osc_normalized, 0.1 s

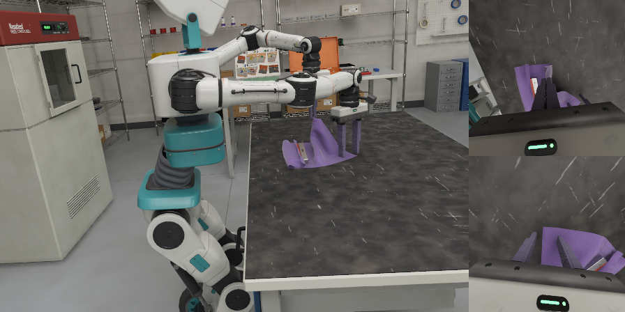R 572 -11 155, -1 0 -100, -90 -43 1, 54. L 489 150 262, 0 0 -100, 99 -15 0, 2. Base. Camera 107 -1285 606, 4 95 -31, 99 -8 -9

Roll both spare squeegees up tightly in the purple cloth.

[-0.002, 0.006, 0.000, 0.000, 0.000, 0.000, 0.49, 0.000, 0.000, 0.000, 0.000, 0.000, 0.000, 1.00, 0.000, 0.000, 0.000]
